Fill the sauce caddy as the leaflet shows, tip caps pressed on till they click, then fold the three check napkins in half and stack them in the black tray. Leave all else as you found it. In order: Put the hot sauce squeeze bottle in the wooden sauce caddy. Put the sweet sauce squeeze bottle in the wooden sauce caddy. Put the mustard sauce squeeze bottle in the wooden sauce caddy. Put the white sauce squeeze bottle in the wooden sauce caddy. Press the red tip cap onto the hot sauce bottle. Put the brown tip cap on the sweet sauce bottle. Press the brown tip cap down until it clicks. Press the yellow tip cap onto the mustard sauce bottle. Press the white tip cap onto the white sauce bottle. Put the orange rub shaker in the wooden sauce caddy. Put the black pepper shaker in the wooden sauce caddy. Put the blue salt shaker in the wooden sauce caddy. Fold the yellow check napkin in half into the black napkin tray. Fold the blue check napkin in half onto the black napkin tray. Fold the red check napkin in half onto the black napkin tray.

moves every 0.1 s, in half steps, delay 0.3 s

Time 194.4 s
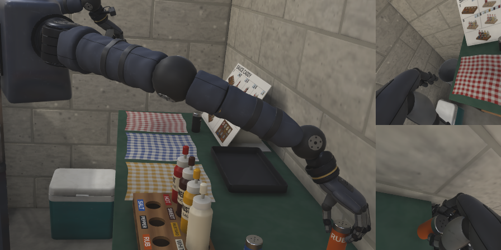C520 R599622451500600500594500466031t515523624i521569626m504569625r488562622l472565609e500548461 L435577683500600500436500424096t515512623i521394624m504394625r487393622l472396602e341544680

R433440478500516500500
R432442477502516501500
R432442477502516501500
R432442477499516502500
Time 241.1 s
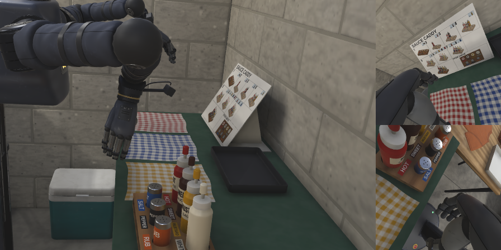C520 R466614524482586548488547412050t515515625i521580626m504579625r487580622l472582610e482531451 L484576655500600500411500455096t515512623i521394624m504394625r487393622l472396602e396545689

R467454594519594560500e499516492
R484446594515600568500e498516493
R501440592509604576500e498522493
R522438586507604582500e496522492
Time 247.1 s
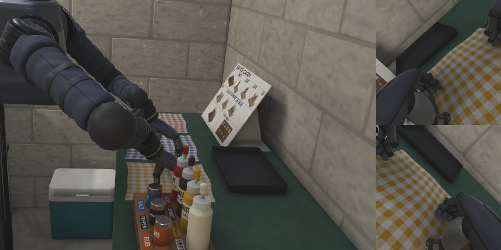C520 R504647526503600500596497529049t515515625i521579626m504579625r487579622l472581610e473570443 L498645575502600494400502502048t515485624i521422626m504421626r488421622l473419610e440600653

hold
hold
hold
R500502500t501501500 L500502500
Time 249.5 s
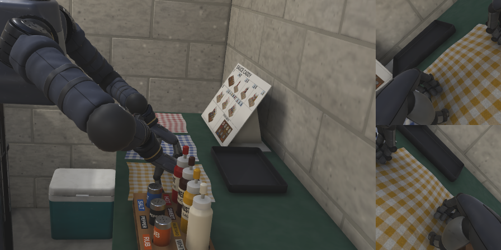C520 R503649526502600500596498529024t516530623i521566624m504572624r488569622l472571609e473571443 L498648574503600494400503502035t515478624i521428625m504428626r488427622l472425610e438602652

Rt501504500m500497500r500497500l500497500 Lt501485497r500503500
Rt500490502i500507501m500502501r500506500l500506500 Lt499510502i500495501m500499500r500496500l500496500
Rt499489503i500506502m500501501r500505500l500505500 Lt499512504i500494502m500498501r500498500l500498500
Rt499489502 Lt499511503i500496502m500499502r500498500
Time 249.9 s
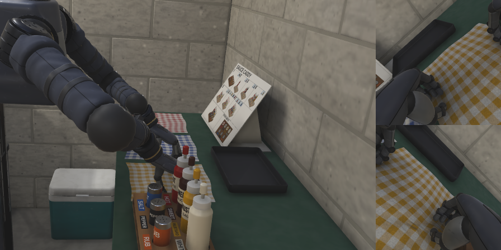C520 R503649526503600500596497529016t516534622i521562624m504568625r488565622l472567609e473572443 L498648575503600494400503502014t516463621i521436624m504432624r488433622l472431610e438602652

Rt499494501r500497500l500497500 Lt500505502i500502501m500502502r500502500l500502500
Rt500505499i500495499m500497499r500493500l500493500 Lt500495499i500505499m500501500r500505500l500505500
Rt500502501i500496500m500496500r500497500l500497500 Lt502483495i500510497m500504498r500506500l500506500
Rt500504499i500496499m500498499r500496500l500496500 Lt502476492i500513496m500507498
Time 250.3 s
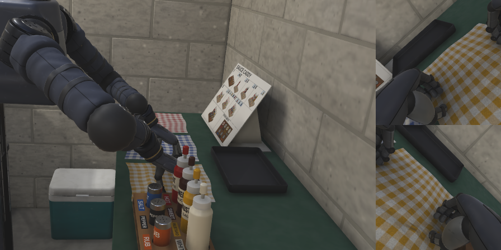C520 R504648526503600500596497529026t515528624i521568626m504569625r487569622l472571610e473571443 L498648575503600494400503502023t515469623i521431626m504432625r488431622l472429610e438602652

Rt502515496i500491498m500496499r500496500l500496500 Lt502483493i500509497m500506498
Rt502523492i499487496m500494498r500495500l500495500 Lt501493498i500504499r500502500l500502499
Rt501515496i499492498m500496499 Lt499517506i500495502m500500502r500499500l500500499
Rt499490503i500504501m500502501r500500499l501500500 Lt499513505m500497502r500502500l500502500
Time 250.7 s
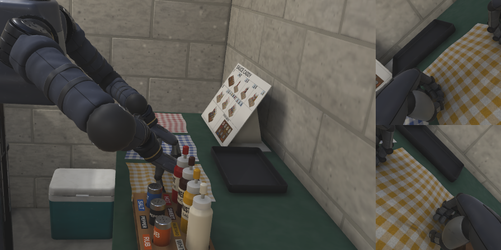C520 R503648526503600500596497529019t515530624i521563625m504565625r487563622l472565610e473571443 L498649575503600494400503502000t517453619i521442623m504436624r488437622l472435610e438602652

Rt500497502i500499500m500501501r500498500l501498500 Lt499514504m500500502r500499500l500499500
Rt501504499i500495499m500498500 Lt499507502i500499501m500500502
Rt501511496 Lt499504502i500502501m500502502r500501500l501500500
Rt501514494i500492497m500495498r500498500l500498500 Lt500497499i500502499m500499500r500504500l500503500
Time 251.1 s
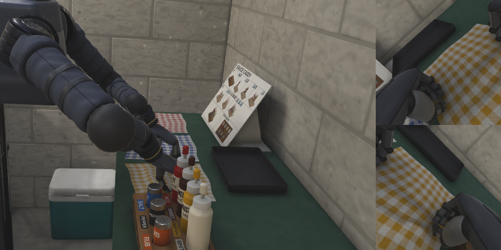C520 R503649526503600500596497529006t516539622i520558624m504563624r487560621l472562610e472572443 L498648575502600494400503502010t516463623i521438625m504438624r488438622l472437609e438602652

Rt501510496i500493498m500497499r500498500l500498500 Lt501485495i499508497m500502498r500505500l500505500
Rt501507498i500494498 Lt502480493i499509497m500504498r500504500
Rt501504499i500495499m500500501r500498500 Lt501486495
Rt501506498i499494498l500499500 Lt501495499i500503500m500503500l500501500
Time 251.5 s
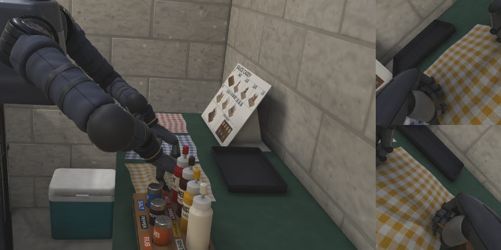C520 R503649526503600500596497529000t516543621i521556624m504558623r487557622l473559610e472572443 L498648575503600494400503502010t515464623i521440625m504438625r488440622l472438609e438601652

Rt502515494i499489496m500497499l500498500 Lt499510505i501499502m500500502r500504500l500503500
Rt502518492i499487495m500495498r500499500 Lt499507504i501501501m500502502r500505500l500505500
Lt499503502i500503500m500503501r500506500l500505500
Rt503518492i499486495r500499500 Lt500497501i500505500m500504501r500506500l500505500
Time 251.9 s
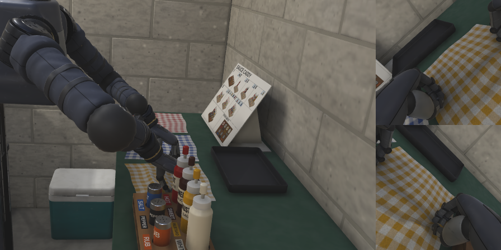C520 R503649526503600500596497529000t516543621i521556624m504558624r487555622l473557610e472572443 L498649575502600494400503502000t516454621i520443624m504441624r488443622l472441609e438602652

Rm501496499r500499500l500499500 Lm499500500r500505500l500505500
Ri499485494r500498500 Lt500495500i500505500m500499500l500504500
Rt503519491m501495499l500498500 Li500506499
Ri500484494 Lt501496499i500507498
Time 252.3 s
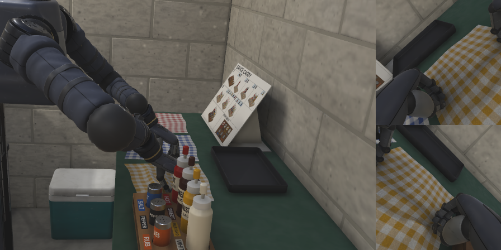C520 R503648526503600501596497529000t515544621i520557625m504556623r487554622l473556610e472572443 L498648575503600494400503502000t515458625i521446626m504443626r488451622l472448609e438601652

Lt501490496i499507497m500503499r500499500l501499500
Rt503520491r500499500 Lt503479491i498512495m500506498
Rm500495498l500499500 Lt504471486i498516493m500509497
hold
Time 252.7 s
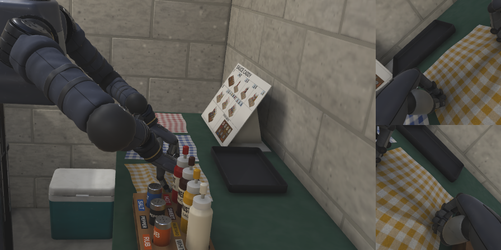C520 R503648526503600500596497529000t515544622i521556625m505555624r487552622l472554610e472572443 L498648575503600494400503502000t514456625i522448626m504442625r488453622l472451609e438601652

Rr500499500 Lm501506497
Rt503520490i498484493 Lt505480489
hold
hold
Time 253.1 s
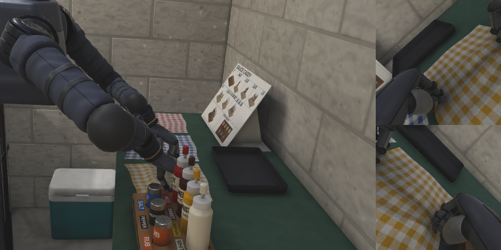C520 R503648526503600501596497529000t515545622i522556625m505555624r487551622l472553610e472572443 L498648574503600494400503502000t513448622i523452625m503444625r488452622l473450609e438602652

R500498500 L500498500t505481490
R500494500 L500494500
R500488500 L502488501
R500484500 L502482501
R500480500 L500478500
R500478500 L500478500
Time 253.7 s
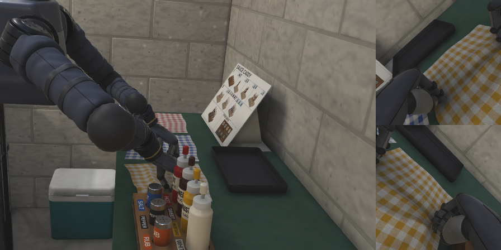C520 R503648526503600500596497529000t515545622i522556625m504555624r487551622l472553610e472571443 L498648575502600494400502502000t513447621i523452625m504443625r488452622l473450609e438602652

R500476500 L500476500t505485492i497510495m500507498r500497500l500498500
R500474500 L500476500t503493496i498506498m500504499
R500476500e504484498 L500476500t502501500i499501500m500502500
R500480500e504486501 L500478500t502505501i499500500m499500500
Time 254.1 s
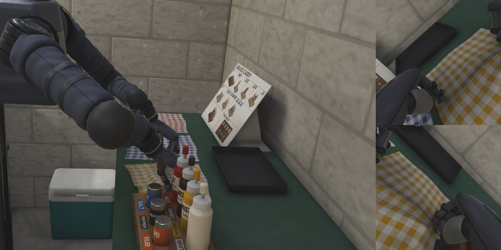C520 R503644526503600500596497529000t515545622i522556625m504555624r487551622l472553610e472570442 L498644575502600494400503502000t513447621i523452625m504443625r488452622l473450609e439601653

R500486500e503490500 L500484500t502503500i500501500
R500490500 L500490500t502502500i501500500
Lt502501500m501501500
Lm501501500
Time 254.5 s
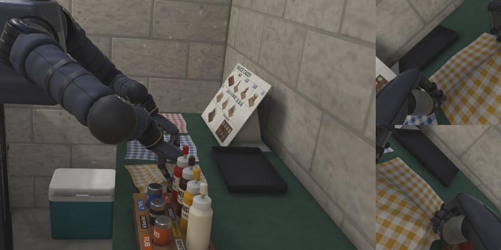C520 R503639526503600500596497529000t515545622i522556625m504555624r487551622l472553610e473567441 L498639575502600494400502502000t512451622i522451625m504443625r488449622l473448609e440599653

Li500499500
hold
hold
Lm500501499
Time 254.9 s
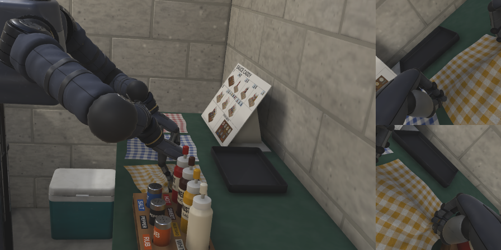C520 R503637526503600500596497529000t515545622i522556625m504555624r487551622l472553610e473566441 L498638575502600494400502502000t512453622i523452625m504443625r488449622l473448609e441599653

R499500502
hold
R499500502 Lm500501500
Lt501501500
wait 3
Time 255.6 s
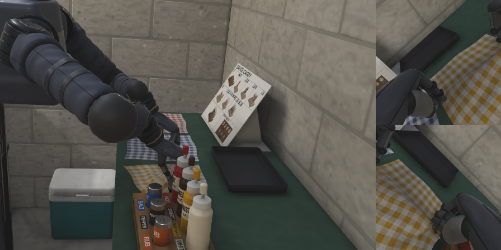C520 R503638526503600500596497529000t515545622i522556625m504555624r487551622l472553610e473566441 L498638575502600494400502502000t511453621i523451625m504443625r488449622l473448609e441599653

L501504498503500500500t501503501i501497502m501500500r500498500l499498500
L501506496t501512502i501490503m500495500r499492500l498491501
L501508496503502500500t501521502i502483502m500492500r500488500l499485501
L499512494t501520501i500483501m500489500r500484500l501485500
L499512494503502500500i500491499m500492500l501491499
L499512494503502500500t501505500i499493499l501495499
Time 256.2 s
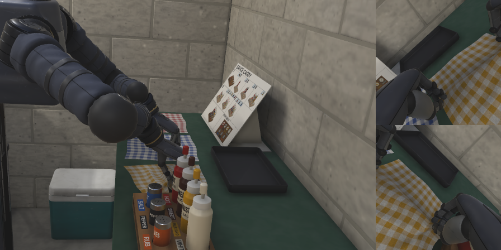C520 R503638526503600500596497529000t515545622i522556625m504555624r487551622l472553610e473566441 L498638574503600496400503502002t512460623i524445627m504441625r487444622l471442610e441599652

L499512494503502500500i498497499
L499512494503502500500
L501510496503502500500l500499500
L501510496503502500500t501500500e508498496
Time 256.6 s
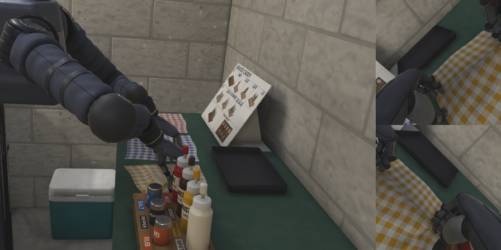C520 R503638526503600500596497529000t515545622i522556625m504555624r487551622l472553610e473566441 L498641573503600498400503504030t513476623i524431627m504431625r487430622l472429609e442600651

L500516497t502499501i499501499
L501520498
L498520499
L500516500
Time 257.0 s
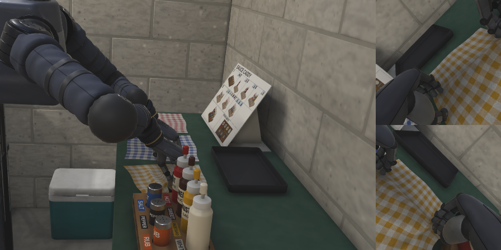C520 R503638526503600500596497529000t515545622i522556625m504555624r487551622l472553610e473566441 L498644572503600500400503506031t514476623i522430626m504431625r487430622l473428609e442601650

L500512500
L500508500
L498506499
L499506502
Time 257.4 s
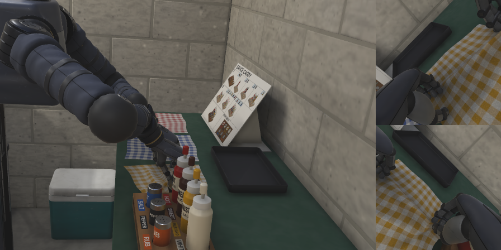C520 R503637526503600500596497529000t515545622i522556625m504555624r487551622l472553610e473566441 L498647572503600500400503506029t515475624i521431625m504431625r487430622l473428609e441602649

L499506502
Lt500501500
hold
hold
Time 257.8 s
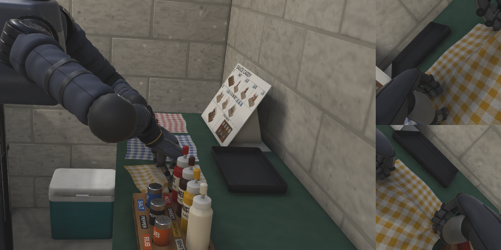C520 R503637526503600500596497529000t515545622i522556625m504555624r487551622l472553610e473566441 L498648572503600499400503506029t515475624i521431625m504431625r487430622l473428609e441602649

Lt500497500i500502500m500501500r500506500l500506500
Lt501488498i500506499m500503499
Lt502480494i500510497m500505498
Lt502479494i499510498m500506499r500503500l500503500
Lt502484495i499508498m500506499r500503500l500503500
Lt501494498i500504499l500503500
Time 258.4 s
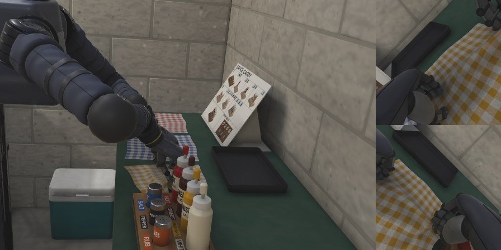C520 R503637526503600500596497529000t515545622i522556625m504555624r487551622l472553610e473566441 L498648572503600500400503506021t515470623i521435625m504433625r487435622l472433609e441602649

Lt498516506i501494503m500500502r500499500l500499500
hold
Li500495502m500497502
Li500496501l500499500
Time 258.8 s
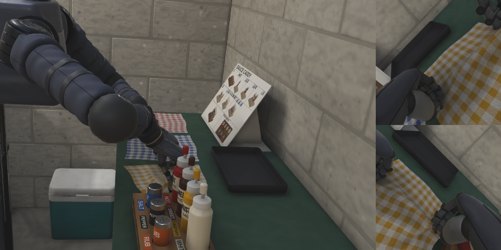C520 R503638526503600500596497529000t515545622i522556625m504555624r487551622l472553610e473566441 L498649572503600500400503506000t517454619i521442623m504439623r487438622l472437609e441602649

Lt500506501i500497500
Lt500506501i500497500m500498501
Lt500507501
hold
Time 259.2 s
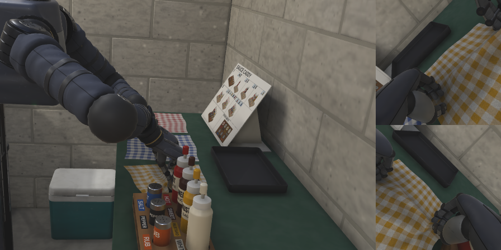C520 R503637526503600500596497529000t515545622i522556625m504555624r487551622l472553610e473566441 L498648572503600500400503506014t515466624i521437625m504437625r487437622l472434609e441602649

Lt500507501i500501500
Lt500502501i500504500m500501500r500502500l500502500
Lt501494499i500505499m500502499r500505500l500505500
Lt502483495i500509497m500505498l500505500
Lt503476491i499511496m500508497r500504499l500504500
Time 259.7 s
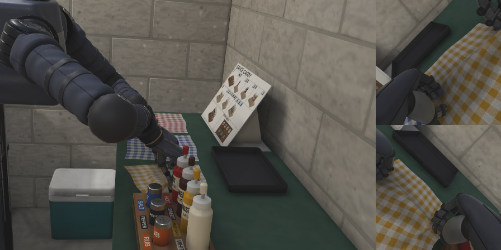C520 R503638526503600500596497529000t515545622i522556625m504555624r487551622l472553610e473566441 L498648572503600500400503506017t515468624i521436625m504437625r487437622l472434609e441602649

Lt502480492i499509497l500503500
Lt501488494i500508497m500505498r500502500
Lt499511505i501497502m500498502r500503500l500503500
Lt499509505i500499502m500500503r500505500l500505500
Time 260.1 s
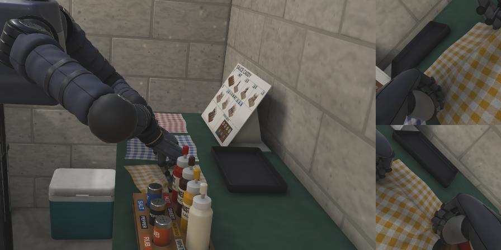C520 R503638526503600500596497529000t515545622i522556625m504555624r487551622l472553610e473566441 L498649572503600500400503506000t516453619i521444623m504444623r487442622l472440609e441602649

Lt499506505r500505500l500505500
Lt500500502i500501501m500503501r500505500l501505500
Lt500498501i500504501m500504501r500505500l501505500
Lt500495500i500505500m500505500r500505500l500504500
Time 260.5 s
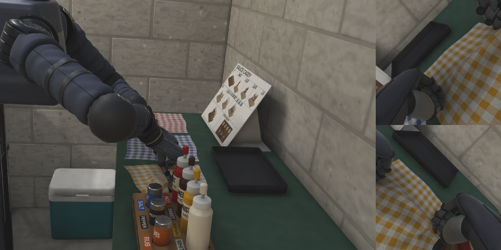C520 R503637526503600500596497529000t515545622i522556625m504555624r487551622l472553610e473566441 L498648572503600500400503506000t515459623i521444625m504445625r487446622l472445609e441602649

Li500506500m500506500l500503500
Lt500495499i500507498m500501499
Lt500495499i500507498
Lt501488496i499508497m501505498
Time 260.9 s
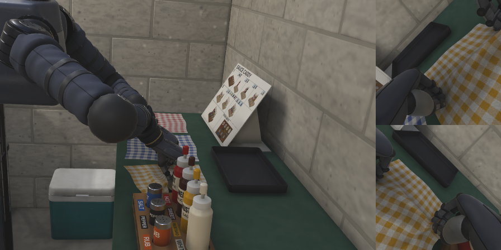C520 R503638526503600500596497529000t515545622i522556625m504555624r487551622l472553610e473566441 L498648572503600500400503506000t515458625i521446626m504448626r487452622l472450609e441602649

Lt503478491i499512495m501508497
Lt504471485i498517492m501510495
Lt504472486m500508496
hold
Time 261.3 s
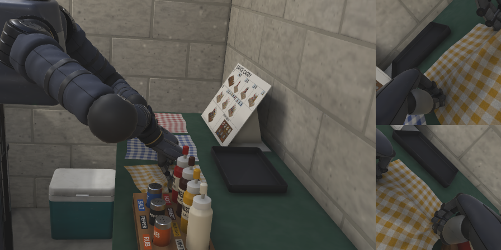C520 R503637526503600500596497529000t515545622i522556625m504555624r487551622l472553610e473566441 L498648572503600500400503506000t514456625i521448626m504450625r487453622l472451609e441602649

Lt504475487
hold
hold
hold
